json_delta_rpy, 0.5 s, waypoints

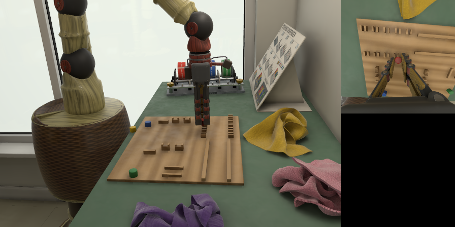R 533 -165 62, 0 0 -100, 20 -98 1, 21. Camera 690 -1101 450, -25 90 -36, 97 24 -7

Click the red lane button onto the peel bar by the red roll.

{"arm": {"position": {"x": -50.1, "y": 20.5, "z": -14.9}, "rotation": {"roll": 0.6, "pitch": -1.2, "yaw": 0.0}, "grip": 0.13}}
